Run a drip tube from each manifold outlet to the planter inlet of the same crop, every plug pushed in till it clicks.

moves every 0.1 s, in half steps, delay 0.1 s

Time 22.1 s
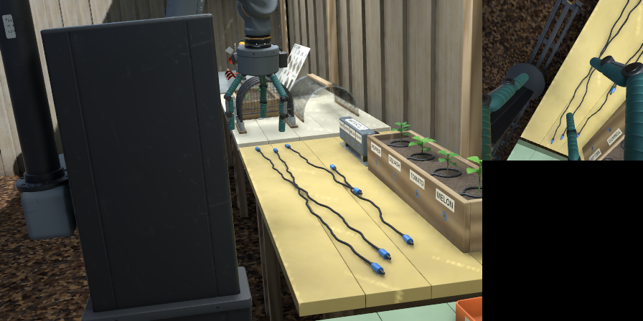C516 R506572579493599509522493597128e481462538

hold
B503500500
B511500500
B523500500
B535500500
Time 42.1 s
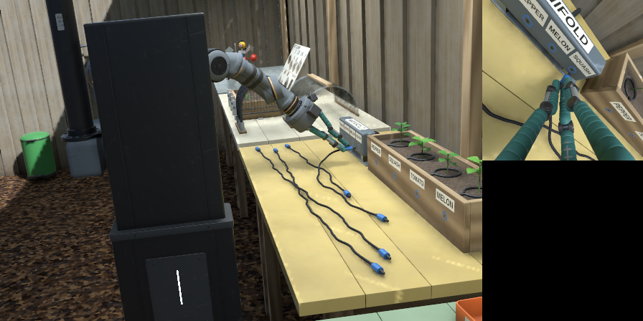C516 R574614664572569507569428506010e478537629

R519500501
R524498500501500498500
R531496497501500496500
R541494493
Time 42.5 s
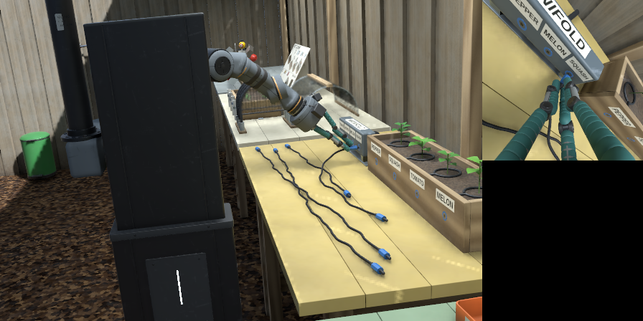C516 R578614664572569507568427506010e480537630

R547490491502502494500
R546492490501502491500
R543492490501502488500
R532492492501502491500
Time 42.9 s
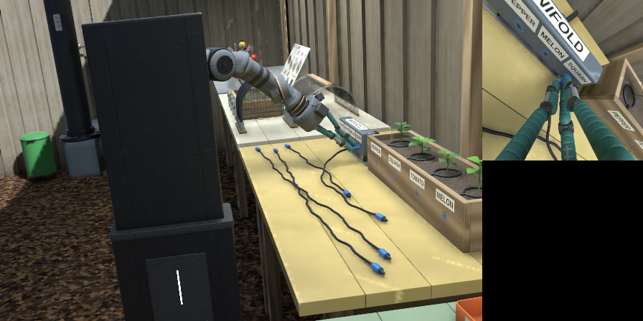C516 R579614664573568507568427507010e481538631

R521494495502502497500
R509496497501500498500
R499498497500500500500
R499498497
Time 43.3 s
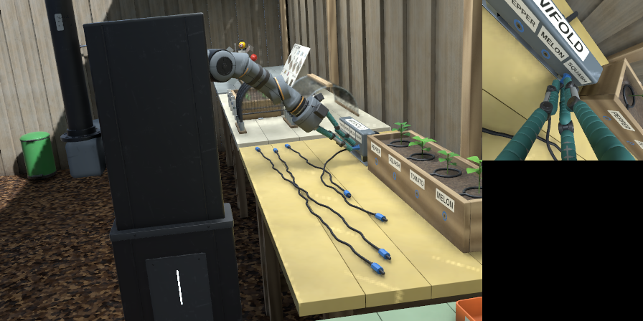C516 R579614664573568507568427506010e481537630

R499498497
hold
hold
R498498499500500500519
hold
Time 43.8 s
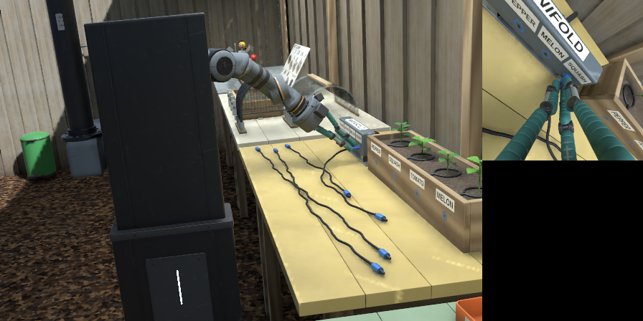C516 R579614664573568507568427506010e481537630

hold
R498500499
hold
hold
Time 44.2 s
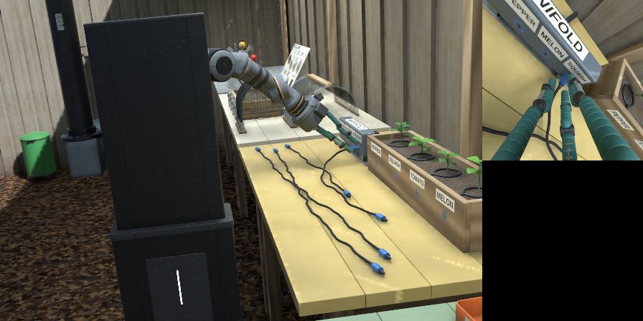C516 R579614664573568507568427506029e480537630

R496490502500496500500
R489472502500486500500
R483462508499478502500
R477464516498470503500
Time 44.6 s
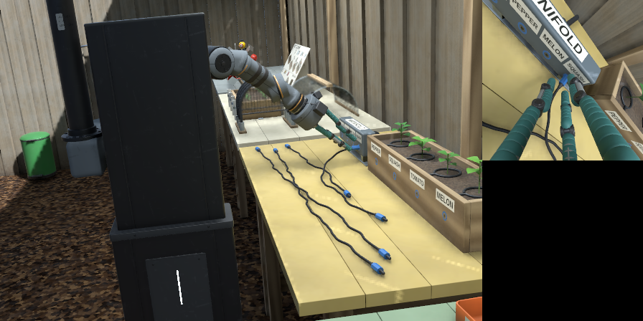C516 R577610665572568512567427511029e479531627

R475476527496466507500
R473488533494464508500
R474494538496464509500
R473498540495464511500
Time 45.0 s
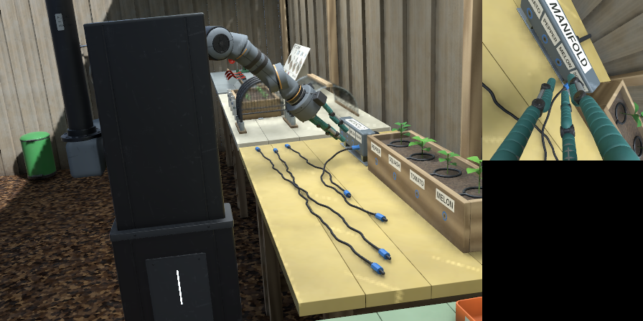C516 R571605671564572528565430531029e483517627

R473498540493464510500
R472498539493462510500
R470498538496462509500
R472500539497462508500
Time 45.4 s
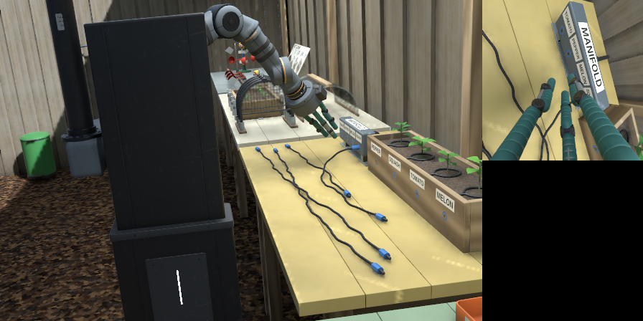C516 R565604680550577540558436551029e492504631

R470502538500462507500e553468511
R469504539500462507500
R472506539501462506500
R470508540505462503500
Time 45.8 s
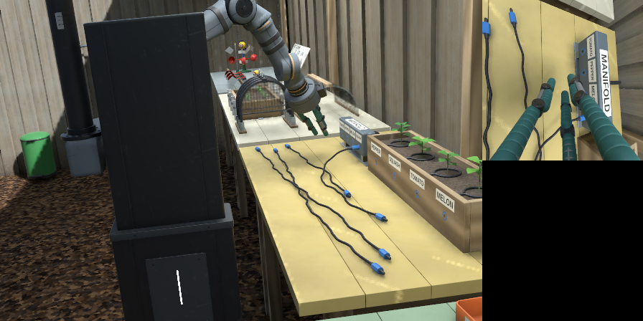C516 R559604688534579551544439566029e502500634

R470506540506462502500
R470508540509462501500
R472512539512464501500
R472512539513464499500
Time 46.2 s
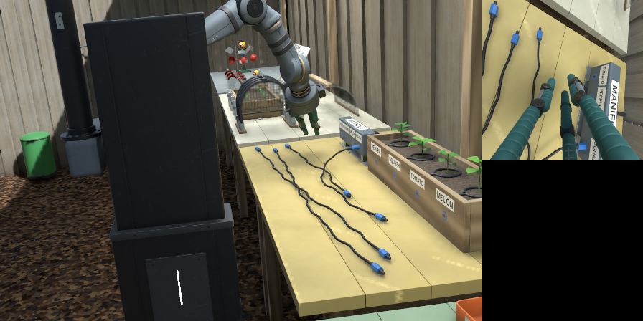C516 R552606697517577562525436572029e508503635

R469512539513464499500
R470514538514466497500
R473514537514466497500
R472512539514464497500
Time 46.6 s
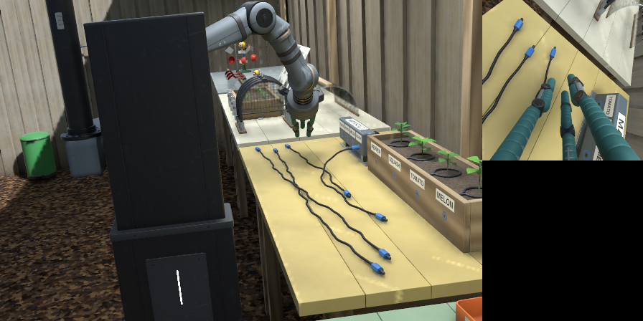C516 R545609706500570572505429570029e514512637

R474516535514466497500
R474522535513468499500
R479526532510472499500
R486530524506478499500
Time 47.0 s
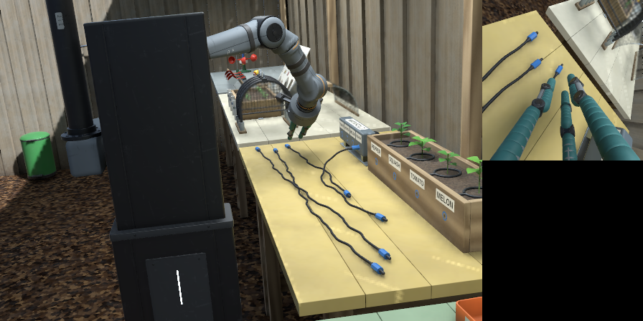C516 R539613714482563575486423562029e519523639

R492524516503488499500
R497510508
R501502503500500500500
R503498499
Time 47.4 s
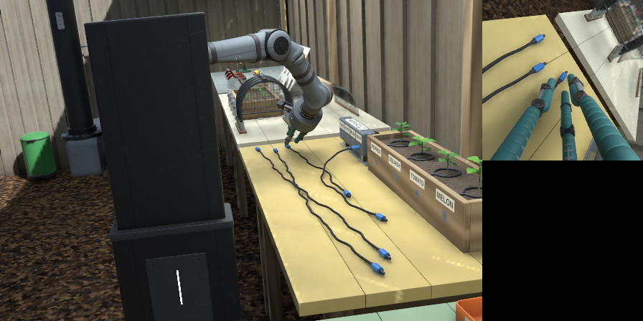C516 R538617717476562575481422559029e521528641

hold
R497502508497502498489
R490504525491506496500
R489514531488508497500
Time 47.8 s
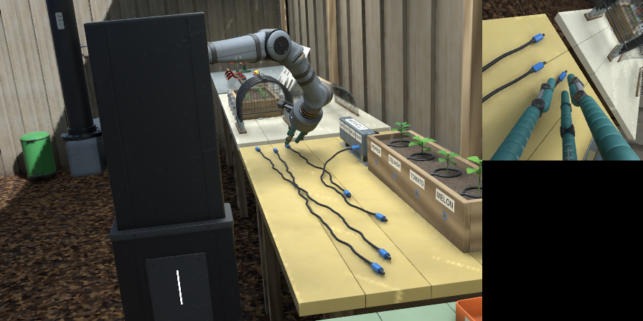C516 R538617718477564574481423561026e519527643

R490530525491506496500
R497532512
R499522504498502499500
R502512501
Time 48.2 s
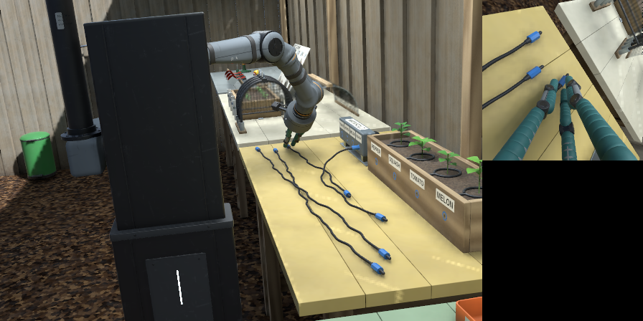C516 R536622723481568571482427566018e517530646

R500508500500500500500
R500506500
hold
hold
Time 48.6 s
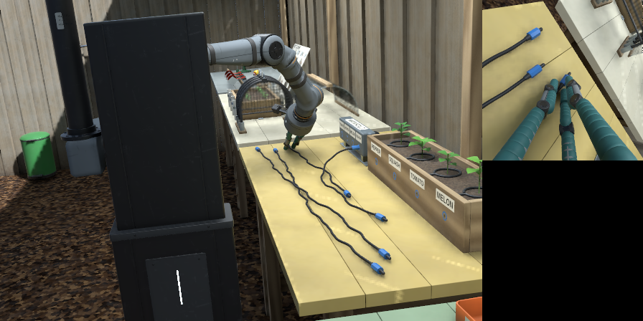C516 R536624723481568571482427566018e517531646

R499502502500500500481
hold
R499502504
hold
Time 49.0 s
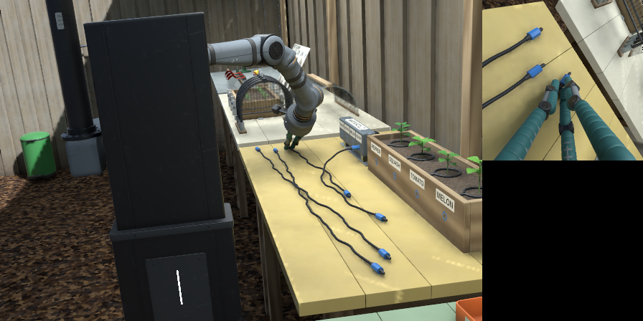C516 R536624723481568570482427566011e517532646

hold
R500494500500502500500
R501474498500508500500
R503452495498516499500
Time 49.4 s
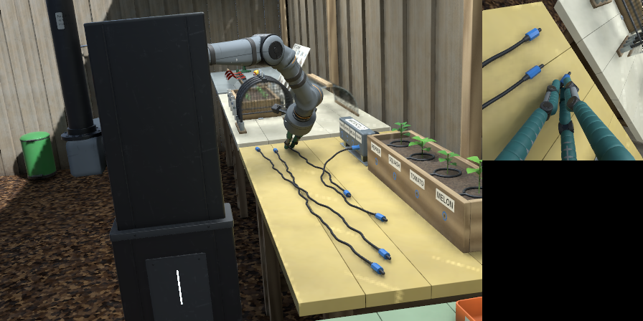C516 R536622723483568571484427566010e515529646

R508444491497526501500
R512450489494530501500
R516468487492534502500
R518482483491534503500
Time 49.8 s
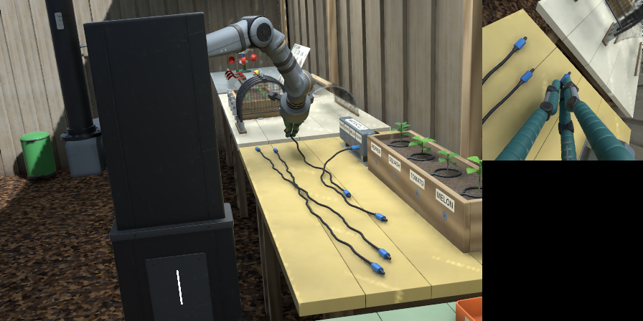C516 R539611721498571571500429571010e507516645

R521486480491534503500
R523486480489536502500
R521486480489536502500
R518488481489534502500
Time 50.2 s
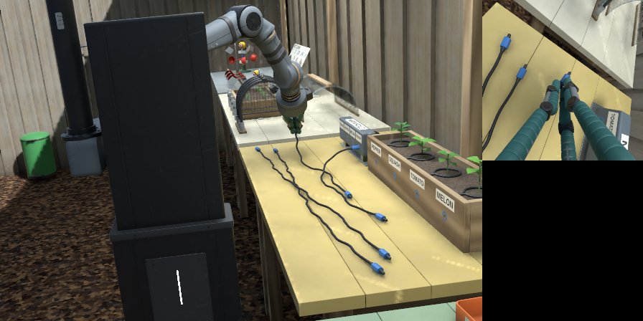C516 R543608716515576564521435573010e501508645

R519490479492536502500
R521490480493536500500
R521492480494536498500
R522494478496536499500
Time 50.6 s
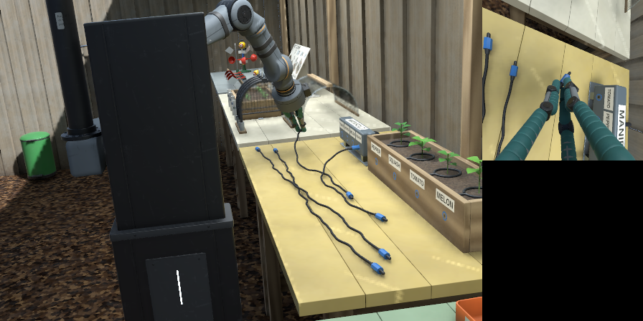C516 R548606711530579553541439568010e495504647

R521496480497536498500
R522498478498536496500
R519502479501536496500
R521504480502536494500
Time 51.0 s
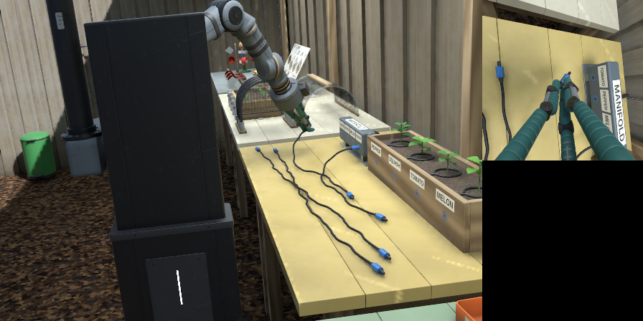C516 R552606707544579542557439555010e488506647

R521504480503536492500
R521506480504536491500
R522508478504534491500
R522508478504534491500
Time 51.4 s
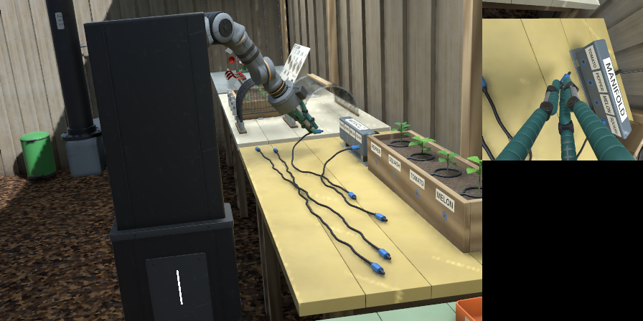C516 R557607702558576530566434537010e480515647

R521508480505536489500
R519510479505536489500
R523512484504532491500
R529518488504530493500
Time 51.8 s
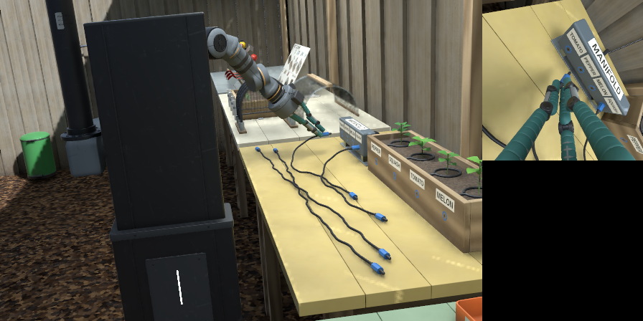C516 R562609697569570516568429516010e476525649

R533522493502524497500
R531522497501516498500
R517514500500508500500
R504504501500502500500
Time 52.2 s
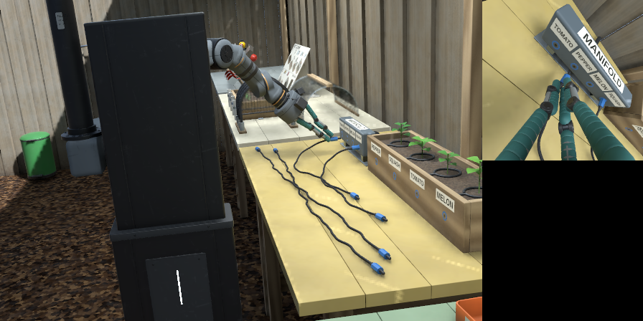C516 R568614696572569506569428506010e480532654

hold
hold
R510500499500502500500
R519500501
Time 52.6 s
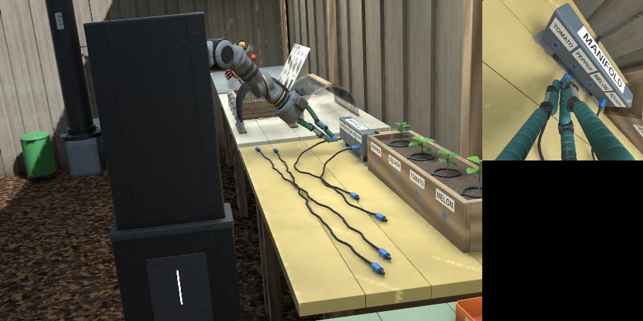C516 R568614696572569506569428506010e481532654

R522500503
R519498503e513514499
R518498502502500501500
R517498500
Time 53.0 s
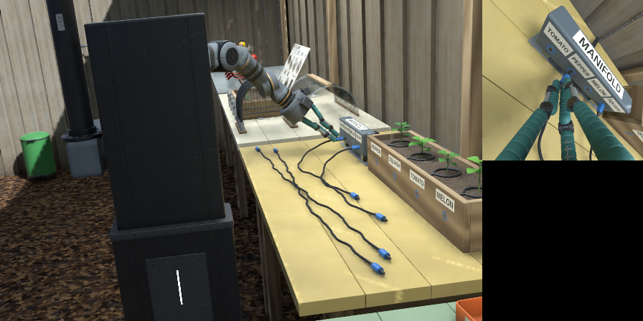C516 R573614696572569506569428505010e484534654

R524498500500502500500
R532498495499502497500
R547496491501502496500
R556492485500502493500
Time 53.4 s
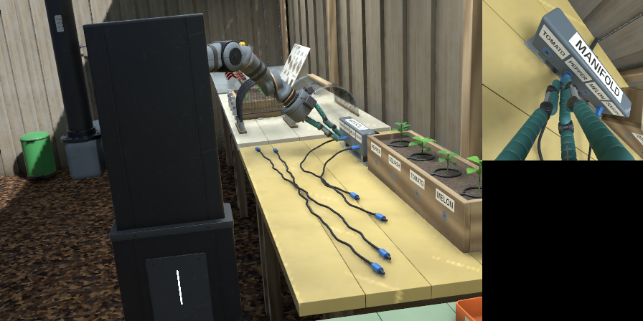C516 R575613697571570505570428505010e487534655

R559492484499504490500
R552492484501504488500
R537494489501502491500
R519496493501500496500
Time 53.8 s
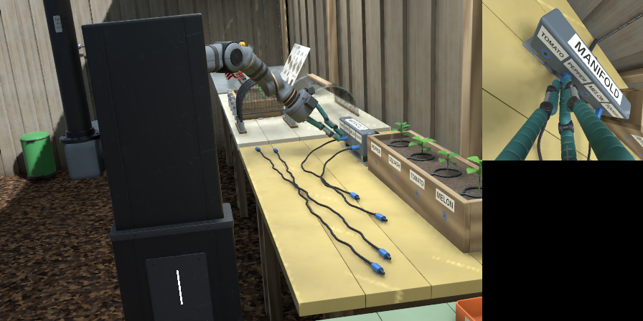C516 R576614697572569505569428505010e488535655

R508496496501500498500
R499498497
R498498496
hold
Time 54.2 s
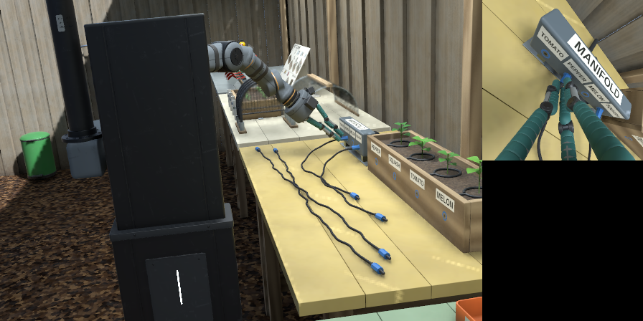C516 R576614697572569506569427505010e487534655

hold
R498498496500500500520
R498498496
hold
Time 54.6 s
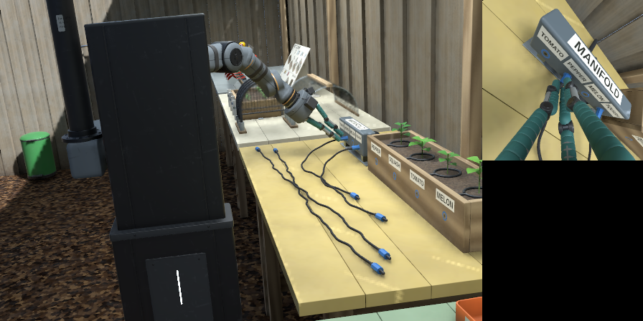C516 R576613697572569506569427505014e486534654

hold
hold
hold
R497490501499496502500
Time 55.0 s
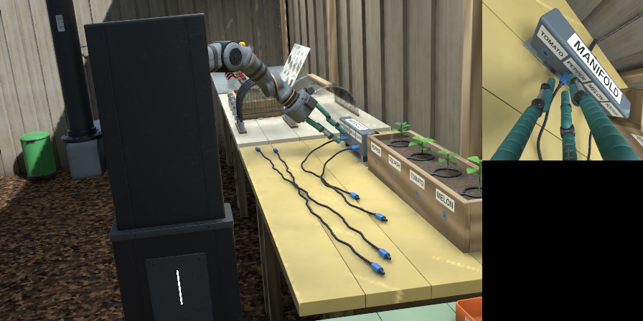C516 R575613696572569506569427505030e486534654

R489470502499488502500e488470485
R480460501499478502500
R470464502498470503500
R466476501496466507500
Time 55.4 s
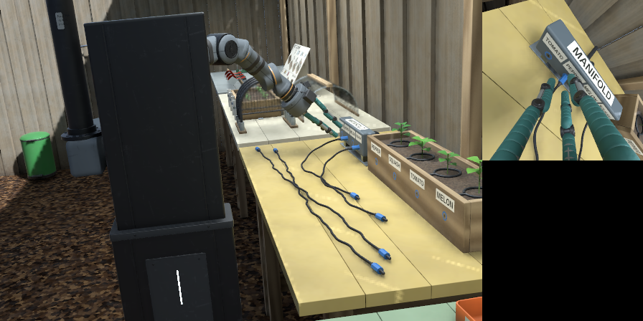C516 R571606697570570516568429516030e483525649

R463488504494466508500
R462496503493466510500
R459496504493464510500
R462496503494466508500
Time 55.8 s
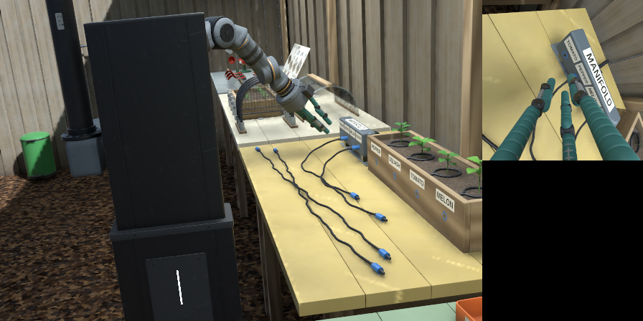C516 R563604698559575530565434537030e483513645

R462498503496464509500
R460500502496464509500
R460502502497464508500
R457504503498464506500
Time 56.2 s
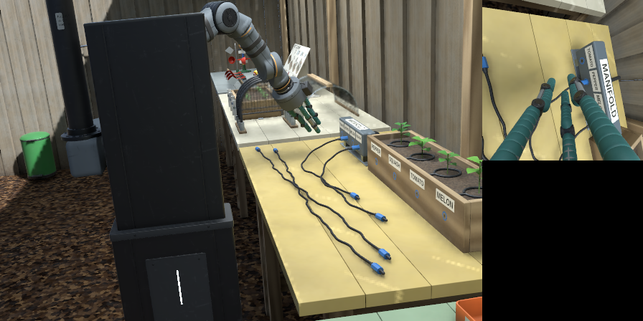C516 R554604698545579542556438555030e487504641

R457506503499464504500
R459506504502464504500
R460508502503464502500
R460510502504464501500e517500485
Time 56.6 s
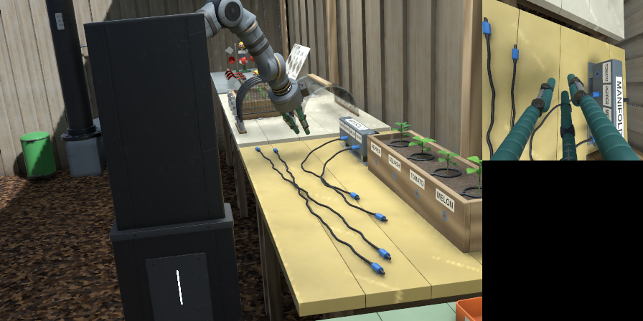C516 R545605699530579554540438568030e490502638

R457512503507464500500e522506486
R460514502510464499500e521516483
R460514502510464499500e515522481
R459512504509464497500e518522488
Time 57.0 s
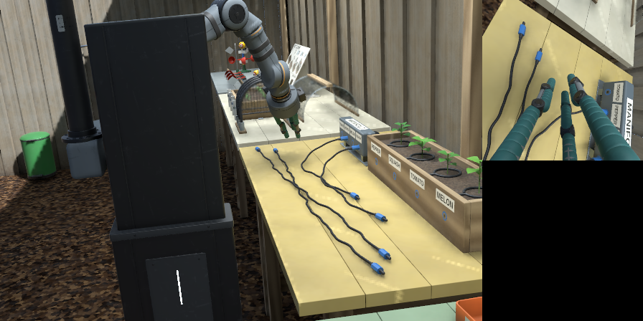C516 R535607700515575565519434572030e493505635

R457516503509466497500e518526491
R462518506511466498500
R466524508508466498500
R475526512506472499500
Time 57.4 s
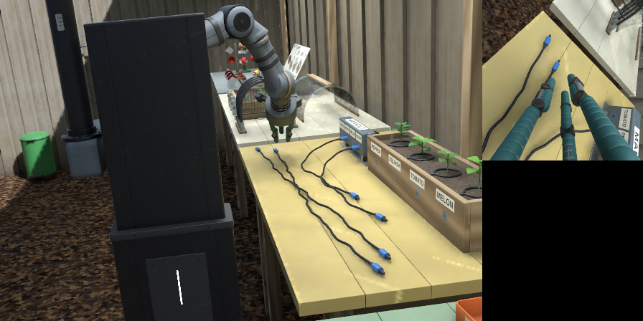C516 R527611701499570572499428570030e497511633

R485530519504480501500
R493526514502486501500
R498514506
R500502500
